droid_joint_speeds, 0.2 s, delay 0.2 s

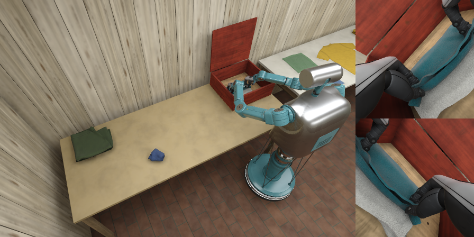R joints 66 4 -61 52 26 -59 41, 659 -45 862, 2 0 -100, 99 11 2, 2, tips 16 34 126, 22 51 126, 5 52 126. L joints 61 16 -52 62 30 -59 30, 663 137 863, 2 0 -100, -99 13 -2, 4, tips 16 -32 126, 21 -50 125, 4 -51 125. Torso joints 320. Base. Camera -440 1144 2299, 57 -24 -78, -43 -90 -4

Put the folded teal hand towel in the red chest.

[-0.03, 0.06, 0.00, 0.16, -0.02, -0.08, 0.05, 0.57, -0.006, -0.092, 0.002, -0.003, 0.066, -0.003, 0.004, 0.053, -0.006, -0.05, 0.07, 0.01, 0.19, -0.02, -0.09, 0.06, 0.57, -0.005, 0.087, 0.004, -0.005, -0.072, -0.003, -0.001, -0.067, -0.003, 0.000, 0.000, 0.000, 0.00]
